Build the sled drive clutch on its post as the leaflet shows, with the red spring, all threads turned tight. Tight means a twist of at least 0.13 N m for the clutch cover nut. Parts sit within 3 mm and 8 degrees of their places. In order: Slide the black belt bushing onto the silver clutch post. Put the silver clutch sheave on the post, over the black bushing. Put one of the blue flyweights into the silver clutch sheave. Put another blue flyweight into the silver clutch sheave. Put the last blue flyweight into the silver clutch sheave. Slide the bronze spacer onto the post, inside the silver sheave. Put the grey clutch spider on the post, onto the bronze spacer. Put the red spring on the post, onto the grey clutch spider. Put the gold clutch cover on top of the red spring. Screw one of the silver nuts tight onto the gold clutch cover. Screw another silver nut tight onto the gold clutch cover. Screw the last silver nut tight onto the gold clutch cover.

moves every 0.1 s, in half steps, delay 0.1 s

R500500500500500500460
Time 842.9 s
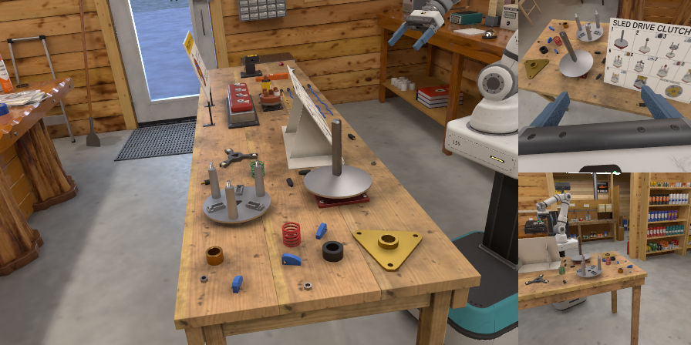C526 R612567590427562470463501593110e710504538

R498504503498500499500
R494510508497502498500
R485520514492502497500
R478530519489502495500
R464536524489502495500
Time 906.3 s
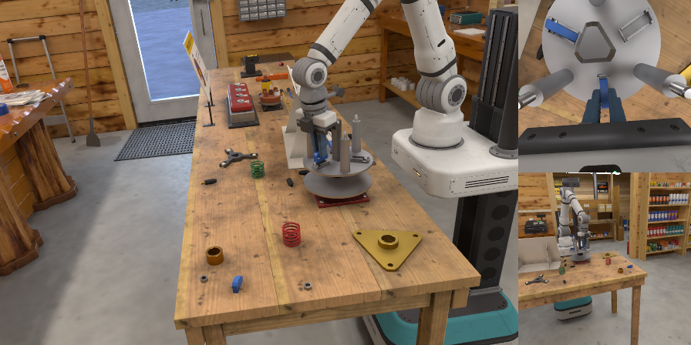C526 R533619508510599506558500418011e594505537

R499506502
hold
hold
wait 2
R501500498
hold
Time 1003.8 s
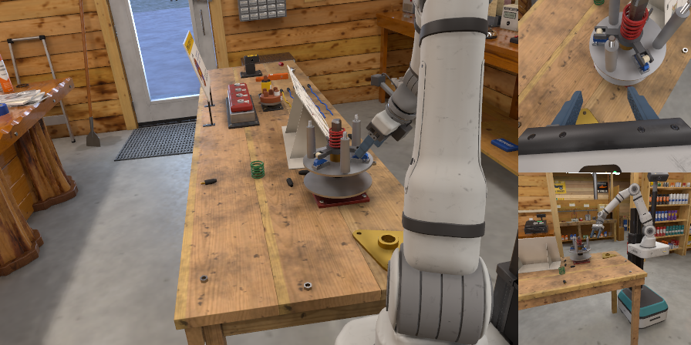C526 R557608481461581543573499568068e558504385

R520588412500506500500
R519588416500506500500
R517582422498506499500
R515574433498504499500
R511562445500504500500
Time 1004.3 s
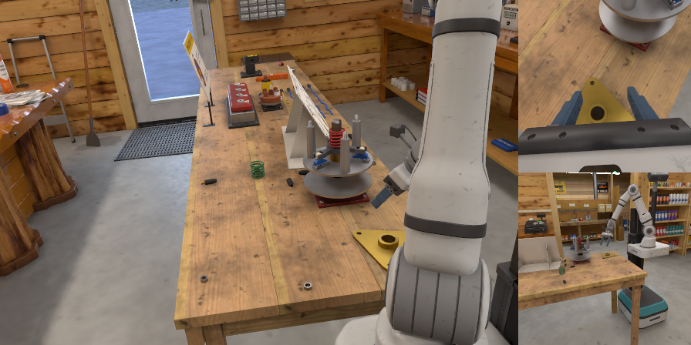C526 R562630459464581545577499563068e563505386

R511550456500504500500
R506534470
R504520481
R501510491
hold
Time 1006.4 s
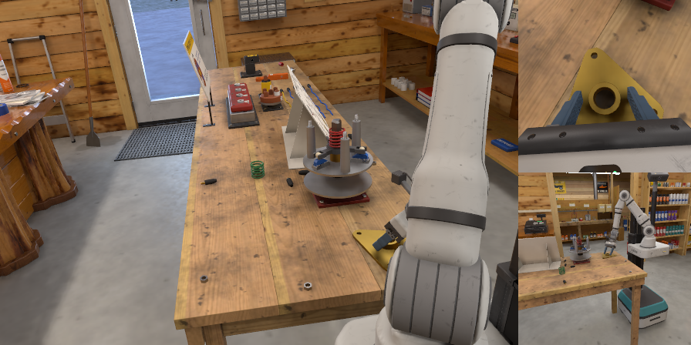C526 R562653453465581546579499561068e572516402

R500500500500500500460
R500500500500500500460
R500500500500500500460
R499500497500500500460
R500500500500500500460
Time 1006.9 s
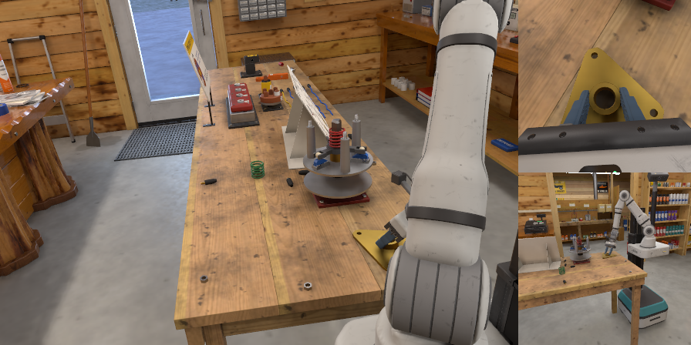C526 R562653453465581546579499561045e572516402

R500500500500502500490
R500500500500502500490
R500500500500500500490
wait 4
R500496500
R500492500
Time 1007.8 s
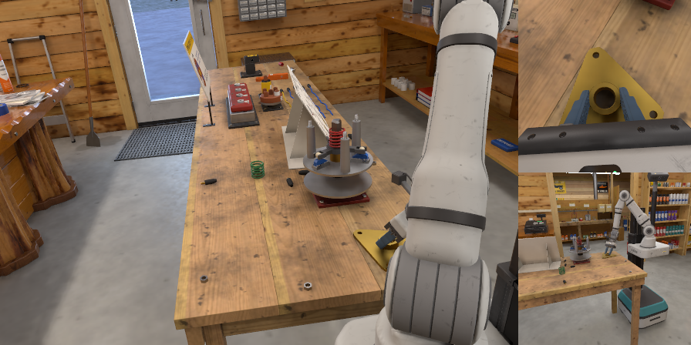C526 R562653453465581546579499561044e572516402

R500482500
R499472502500500500500
R499456504
R500438507500498500500
R500420514500496500500
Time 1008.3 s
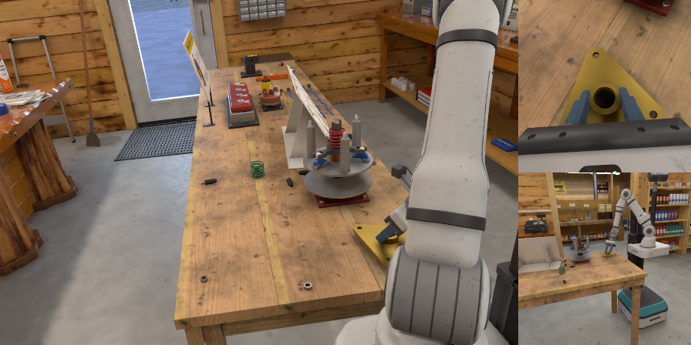C526 R561648453465582546579499561044e569512397

R499408519500494500500
R499396526500494500500
R498386530502492501500
R498380535502490501500
R498380538500490500500
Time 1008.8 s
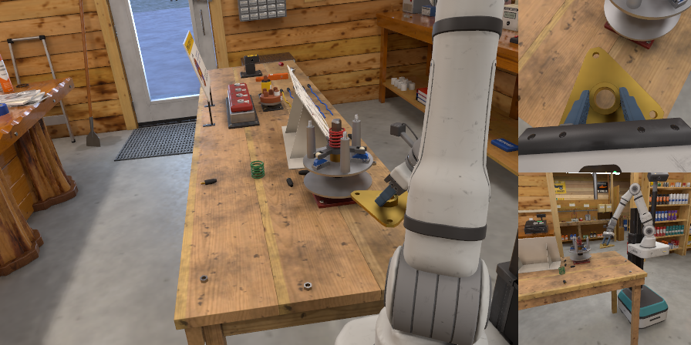C526 R561623458463582544576499565044e560502380

R497380539500490500500
R496382541502490501500
R498394549502490501500
R497408561500490500500
R495430574500490500500
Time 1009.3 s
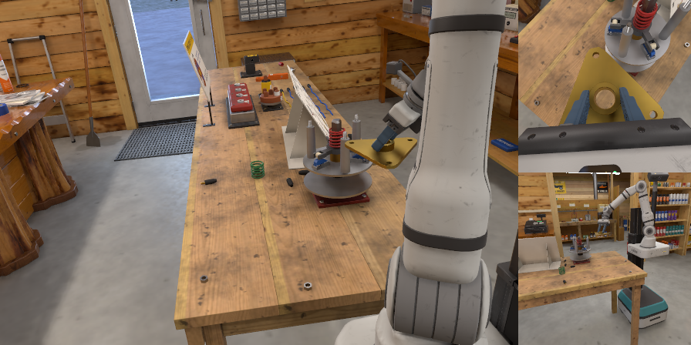C526 R560593468459582540569499572044e554499370

R495450584502490501500
R496476594502488501500
R496498604502488501500
R496516604502490501500
R496524594502492501500
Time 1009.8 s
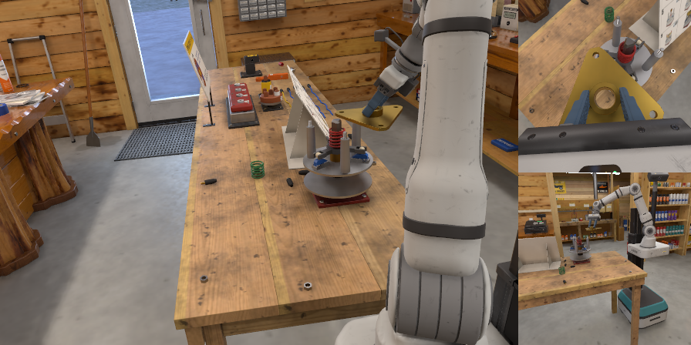C526 R559583491455582535562500579044e558505386

R497526575500492500500
R497526561500494500500
R498520542502496501500
R500510524
R500502510
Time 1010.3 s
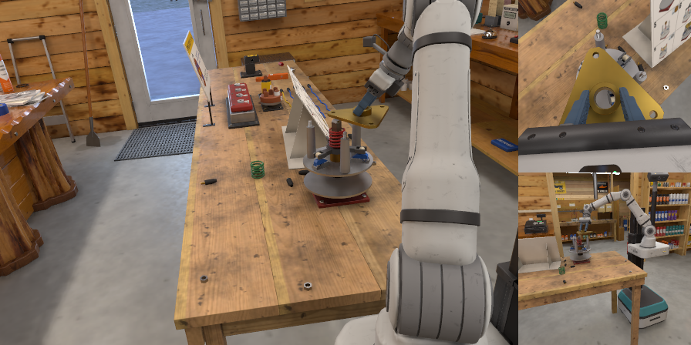C526 R557589510453582532556500583044e562515405

hold
hold
hold
R493498503
R486500510
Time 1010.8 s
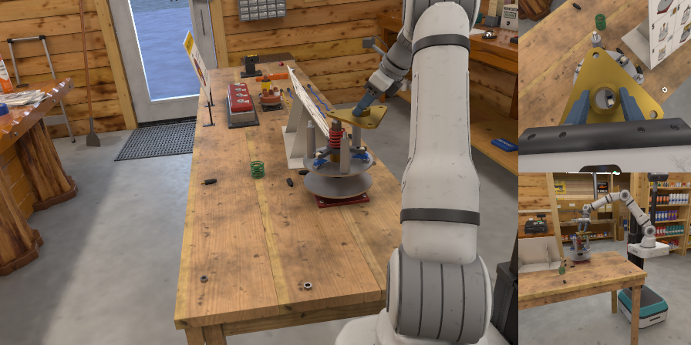C526 R557590511453582533556500583044e562516406

R470502518501498498500
R459502525
R451502529
R451502532502498501500
R462506527
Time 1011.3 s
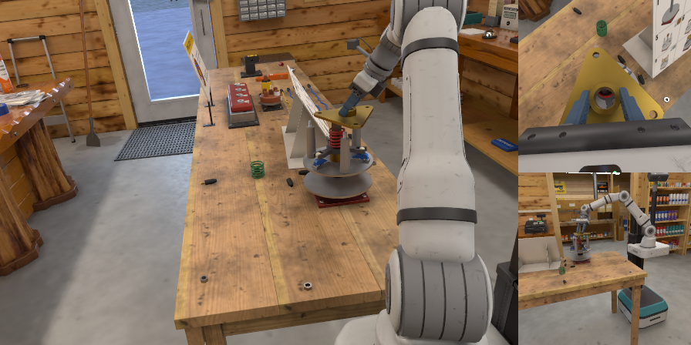C526 R548591517453582532555499583044e559518409

R473508518
R485506507
R494502501
R500500500
hold
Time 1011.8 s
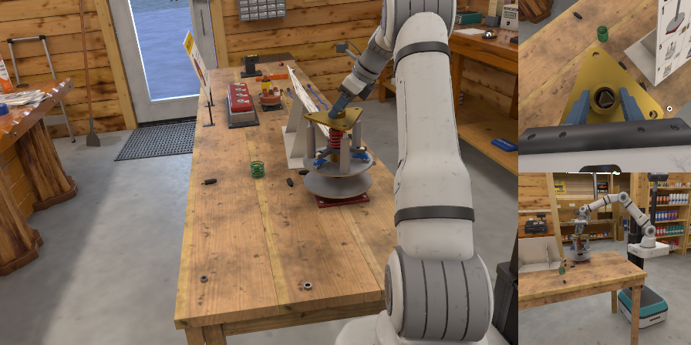C526 R543593520452582532555499584044e557521413

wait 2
R501500498
R500502500
R500504500
R500506500
R499510497
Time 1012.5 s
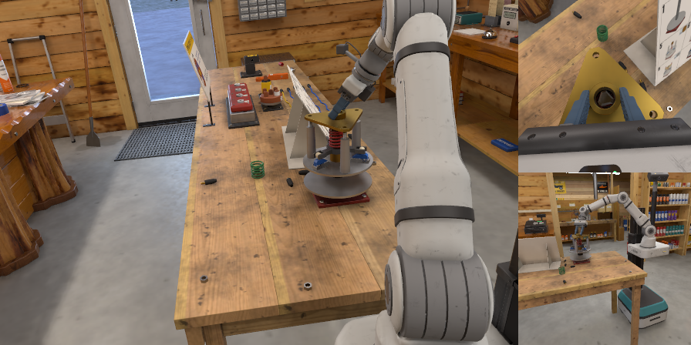C526 R543594520452582532555499584044e557521413

R501510498
R500510500
R500508500
R499510497
R499510497
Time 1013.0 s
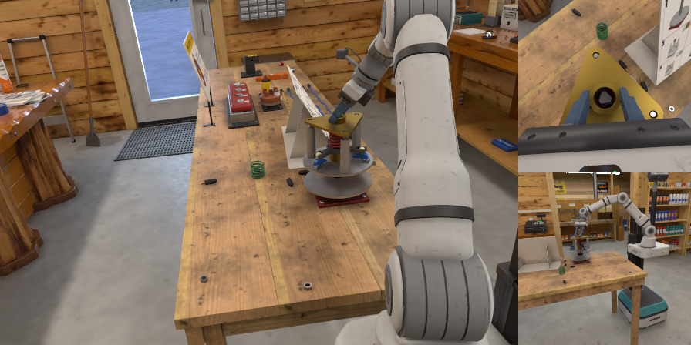C526 R543597520452582533555499584044e557522414

R501510498
R500508500
R500508500
R500506500
R500506500
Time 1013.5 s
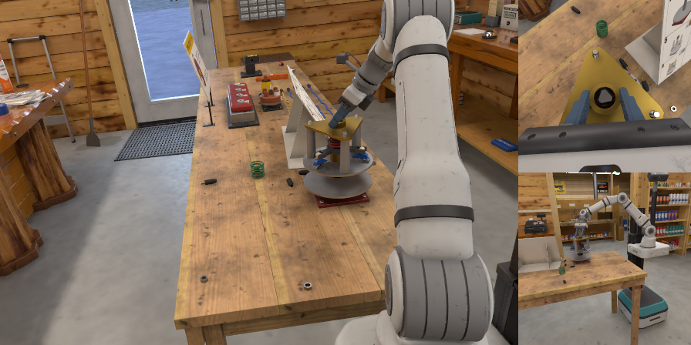C526 R543600520452582532555499584044e557522414

hold
hold
R500498500500500500500
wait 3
R500500500500500500514
hold
hold
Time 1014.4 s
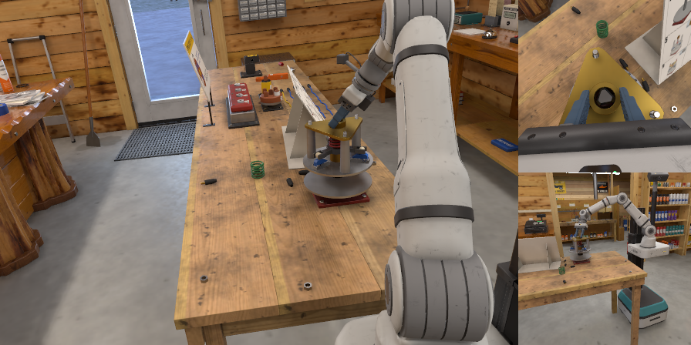C526 R543600520452581532555499584046e557522415

hold
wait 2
R501500498
R502498497501500498500
R507488493
R511476488498498499500
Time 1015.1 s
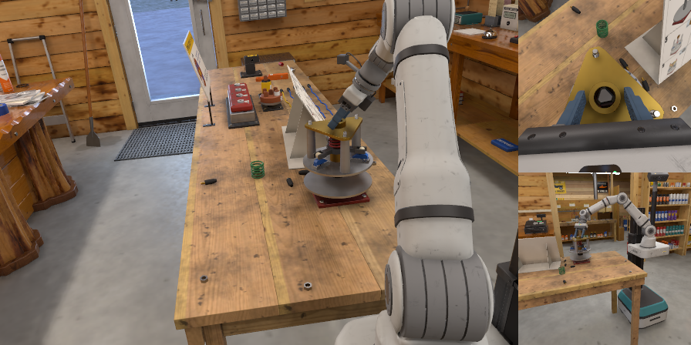C526 R543600520452582533555499584058e557522414

R508462478498492499500
R498452472498486496500
R480446462499478494500
R463450455498470492478
R443468446501458488500
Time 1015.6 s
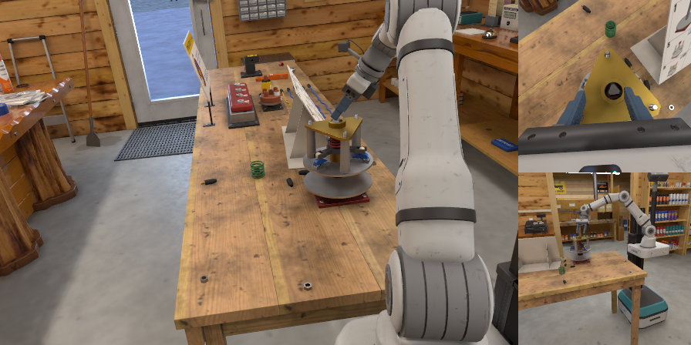C526 R543590514451583527547498588058e557518410

R424486441505450486500
R412510437507444486500
R406530435511442484500
R406550435517442482500
R406560435521442483500
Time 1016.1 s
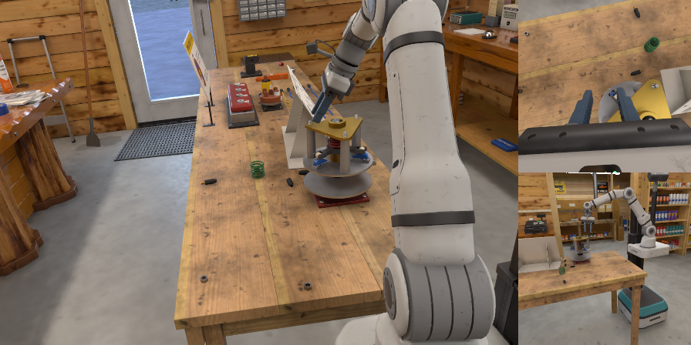C526 R524589499454588511504489599036e548512403

R410564433522442481500
R410566433522442481500
R411566432524442483500
R411566432524442483500
R414566431524444483500
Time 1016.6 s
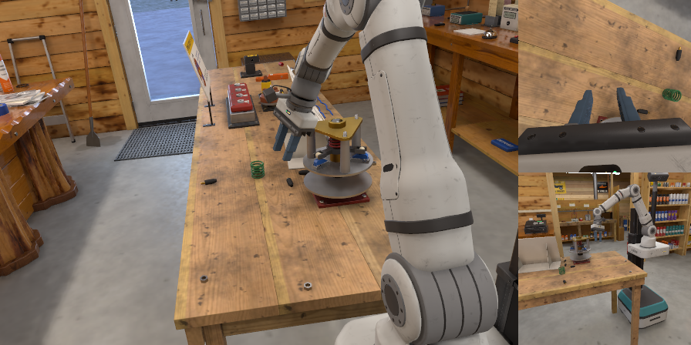C526 R500606481464593508451474583036e537509395

R417566431524444483500
R419566430520444482500
R421564428514444480500
R422564427509444480500
R425564426506444477500
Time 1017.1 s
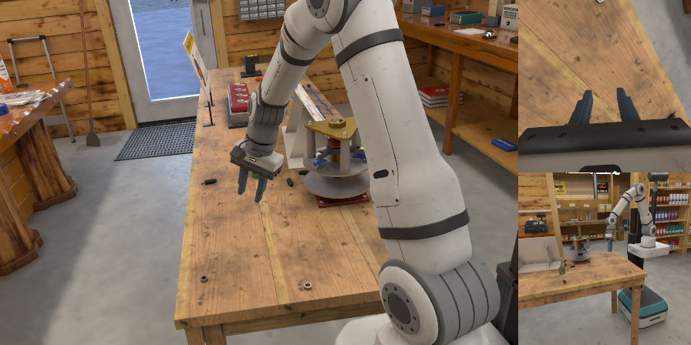C526 R479623463475596511414473543036e525508392

R429562427501444477500
R432564426497444476500
R437560430495448479500
R442552436495452482500
R452542450496458488500
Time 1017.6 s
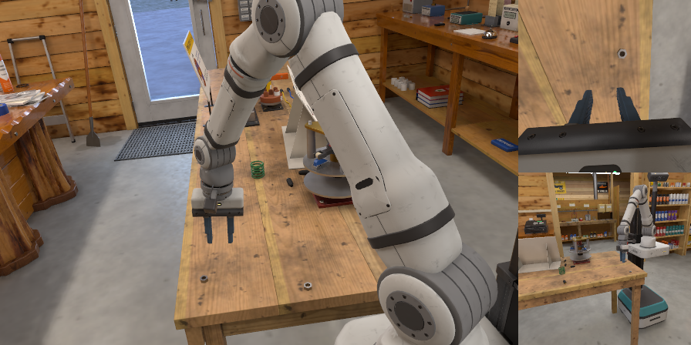C526 R461640443492600504400492494036e508515393

R462534460497466491500
R473524472497478493500
R484514481498486496500
R493506493
hold
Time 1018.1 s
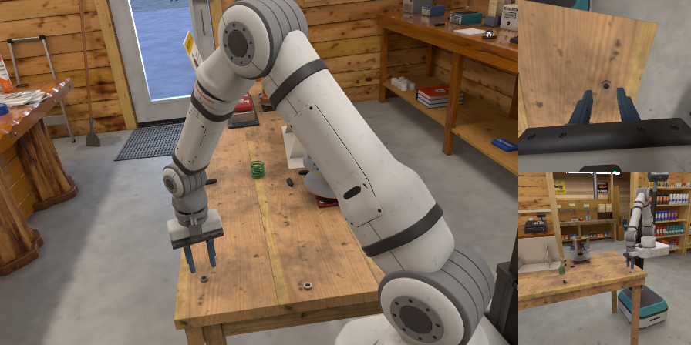C526 R451648434500600501405500468036e498520392

R500500500
hold
hold
R500506500
R500512500
R500522500
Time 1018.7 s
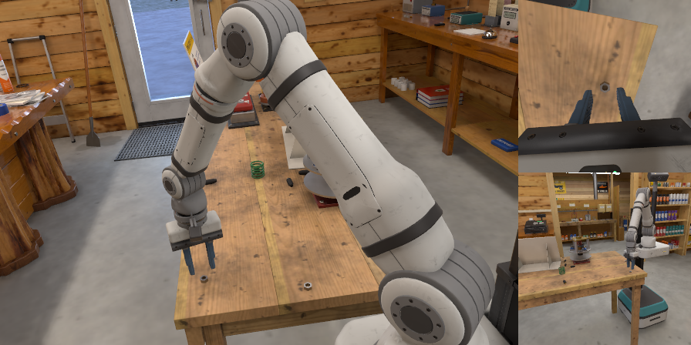C526 R451649433500600501405500468036e497520392

R499528502
R499530502
R498526499
R498518499
R500508500
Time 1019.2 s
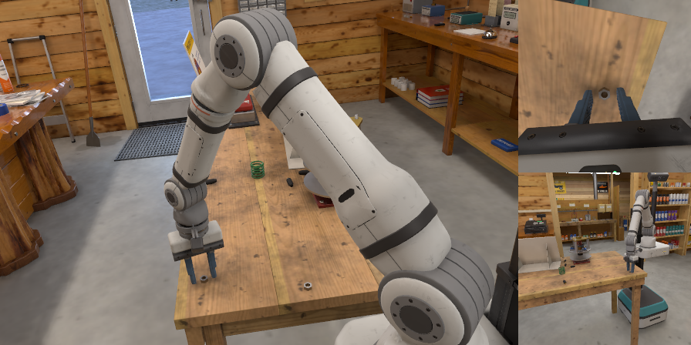C526 R451656433500600500405500468036e495524395

hold
hold
R500500500500502500464
hold
hold
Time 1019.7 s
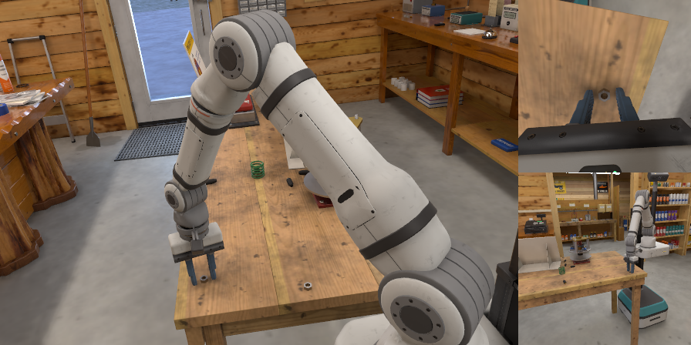C526 R451656434500600501405500468029e494525396

hold
hold
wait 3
R500498500
R500494500
R500484500
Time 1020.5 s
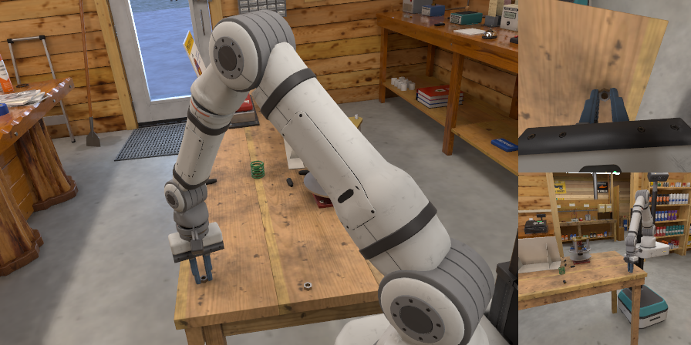C526 R451656434500600501405500468016e494525396

R502474501
R510462507500498500500
R517452514500494500500
R529442525500492500500
R538434536500490500500
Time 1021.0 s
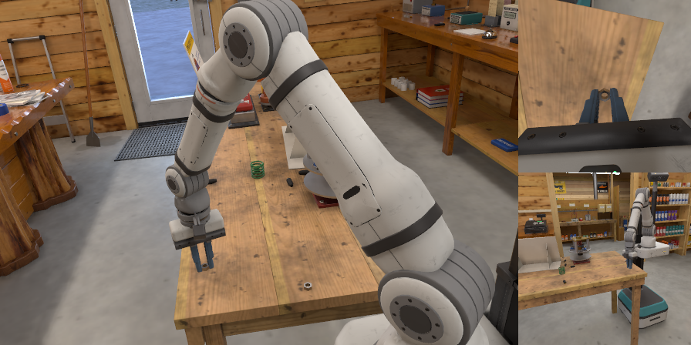C526 R453647436500600501406500466016e498520393

R552428548500486500500
R562428557500482500500
R571428566500480500500
R576430569500480500500
R581430570501480498500
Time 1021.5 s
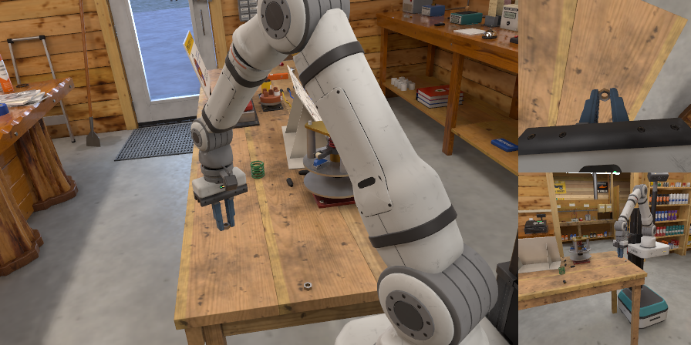C526 R468629450499600501412499453016e512513392

R581432570501480498500
R582434568501480498500
R584436568500478500500
R587436567500478500500
R588438566501478498500
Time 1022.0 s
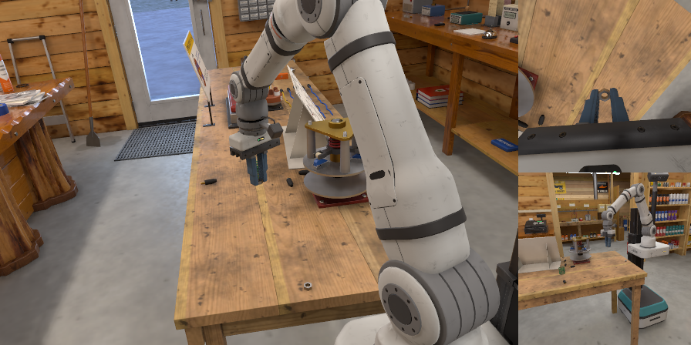C526 R490611468499600501422500437016e524509393

R588440566501478498500
R589440564501478498500
R592442563500478500500
R592444561500478500500
R593458559501476498500
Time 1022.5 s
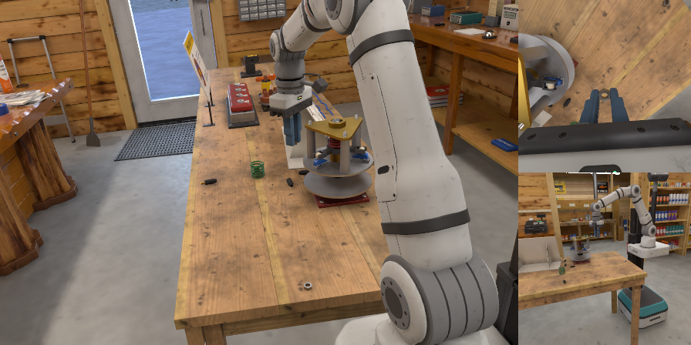C526 R513595485499600501436500423016e534510397

R590472557501476498500
R583490552498478499500
R575502547500480500500
R563514536501482498500
R548518526501486498500
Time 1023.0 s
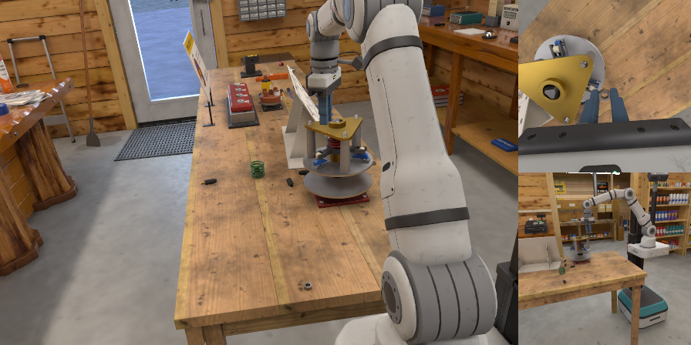C526 R535591499500600500453500412016e541515407

R531518519501490498500
R520516514500494500500
R510508507
hold
hold
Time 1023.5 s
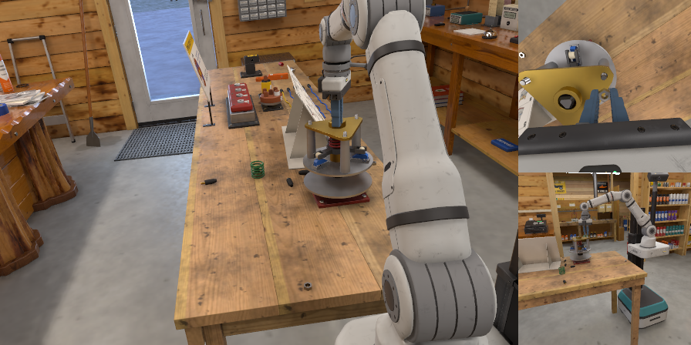C526 R541595502500600501459501409016e544518411

hold
hold
R505502496
R512508494
R520512492
R521516490
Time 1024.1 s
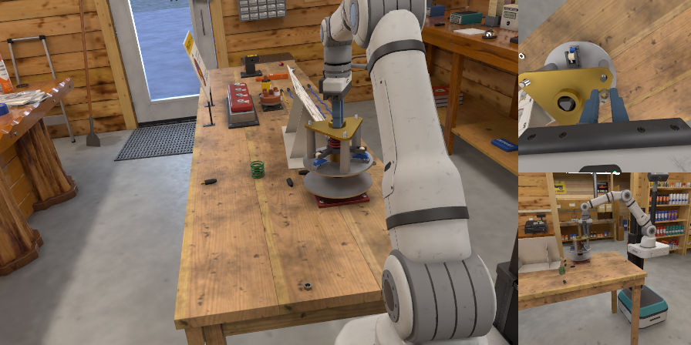C526 R542596502500600501459501409016e545518411

R516514491
R509508494
R504502498
hold
hold
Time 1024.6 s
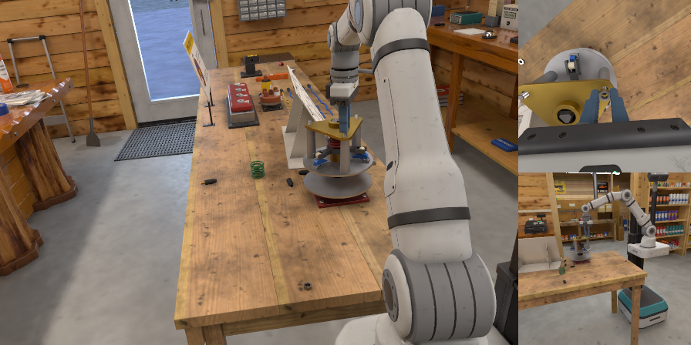C526 R546598500500600501459501409016e546517410

hold
R500502500
R499502502
R499504502
R497508501
R498510499
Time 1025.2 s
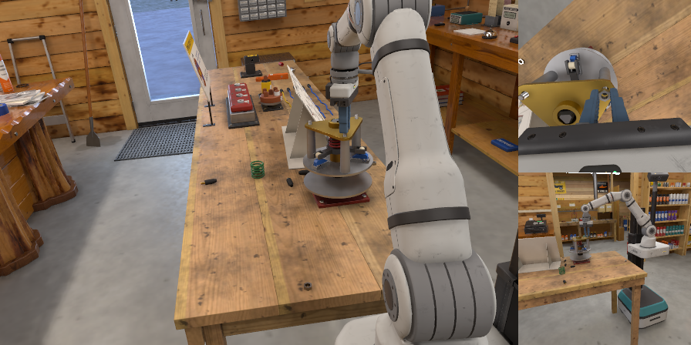C526 R546599500500600501459501409016e546518410

R500512500
R500510500
R500506500
R500500500
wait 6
R500500500500504500500
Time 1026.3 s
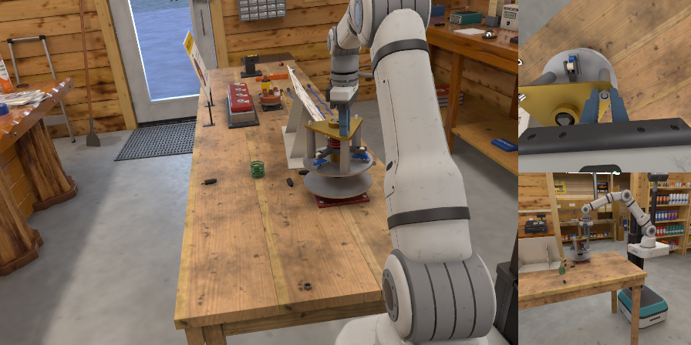C526 R546601500500600501459501409016e546518411

R500500500500526500500
R500500500500554500500
R500500500500582500500
R500500500500598500500
R500500500500606500500
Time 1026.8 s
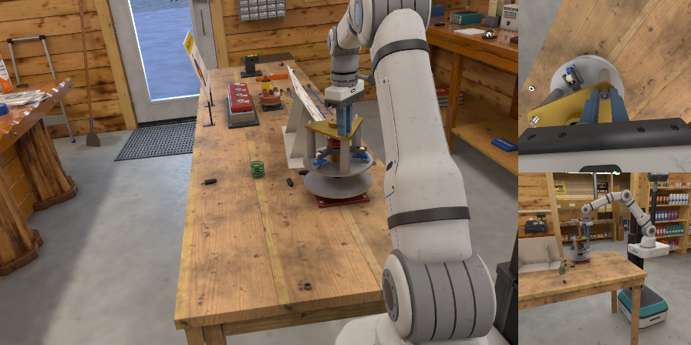C526 R546601500500600501424501435016e546518411

R500500500500610500500
R500500500500610500500
R498500499500610500500
R498500499500610500500
R497500501500610500500
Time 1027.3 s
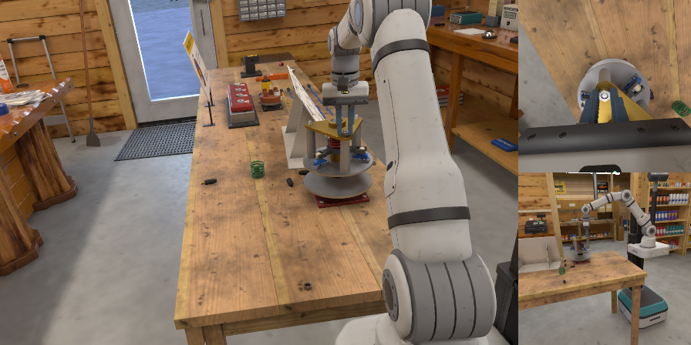C526 R546601500500600501404500526016e546518411

R497500501500610500500
R497500501500610500500
R497500501500610500500
R497500501500610500500
R497500501500610500500
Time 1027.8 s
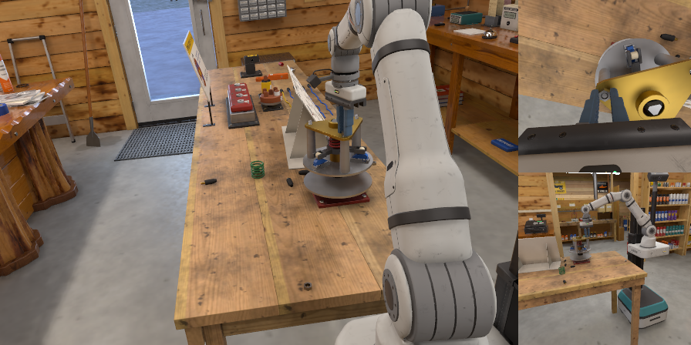C526 R546601500500600501468499595016e546518410

R499500502500610500500
R499500502500612500500
R499500502500612500500
R499500502500610500500
R499500502500606500500
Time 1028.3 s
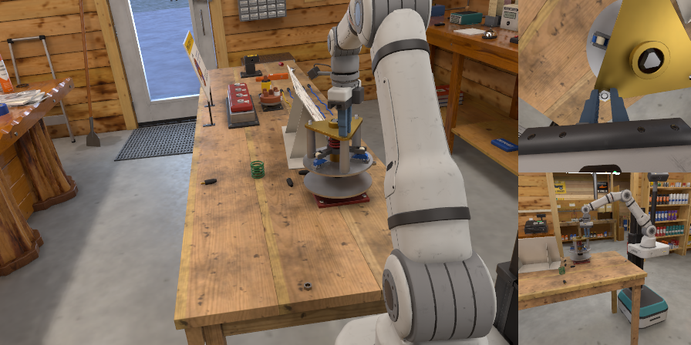C526 R546601500500600501562499578016e546518410

R499500502500590500500
R499500502500568500500
R501500503500538500500
R501500503500516500500
hold
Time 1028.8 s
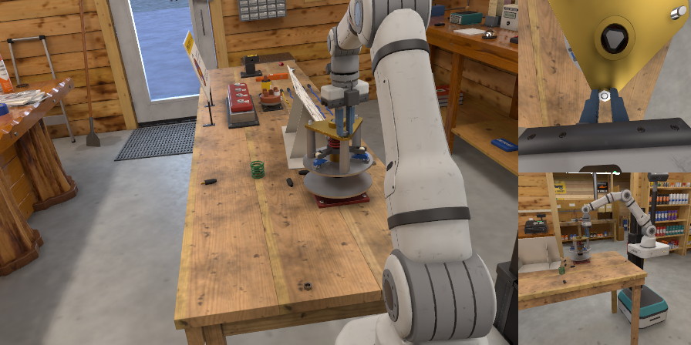C526 R546601500500600500596500529016e546518411

hold
R501500503501498498510
hold
hold
R500500500
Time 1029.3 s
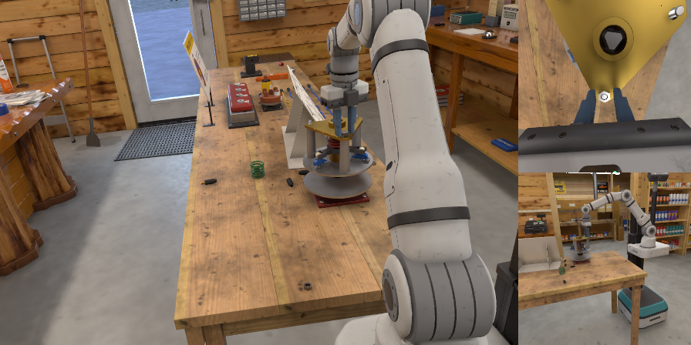C526 R546601501501600501596499529026e546518411

R500500500500496500500
R500500500500474500500
R500500500500446500500
R500500500500418500500
R500500500500400500500
